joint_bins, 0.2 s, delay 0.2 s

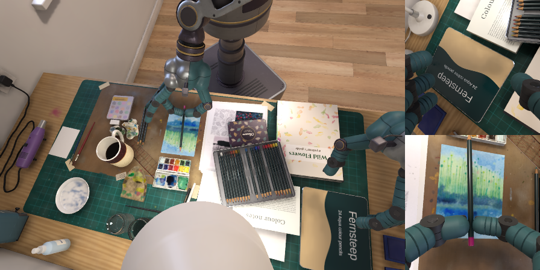R joints -25 96 -62 144 161 53 -20, 355 -492 69, 21 -44 -87, -59 -77 24, 3, tips 0 -19 207, 37 125 232, 0 12 210, -37 137 228. L joints 4 80 36 68 -51 29 21, 864 -256 175, 22 -53 -82, -90 22 -38, 119, tips 0 75 232, 37 -72 235, 0 -72 235, -37 -72 235. Torso joints 224. Camera 725 -558 758, -35 11 -93, 55 83 -11

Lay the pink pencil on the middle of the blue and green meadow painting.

127 129 128 128 129 127 128 0 128 128 128 128 128 128 128 128 128 128 128 128 128 128 128 128 128 128 128 150 128 128 128 128 128 128 128 128 128 128 128 128 128
